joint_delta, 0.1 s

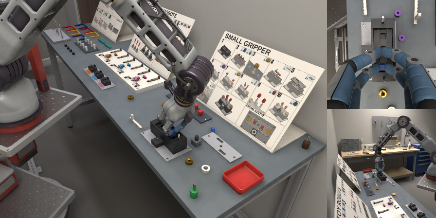R joints -10 42 96 19 62 -59, 766 164 82, -35 23 -91, 54 84 1, 0, tips 18 -4 146, 18 7 146, -18 12 147, -18 -10 147. Torso joints 439. Camera 1030 -471 619, -34 75 -56, 91 41 0

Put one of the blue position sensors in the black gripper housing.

R499502499501497502500t500507497i500489495m500485494r500515493
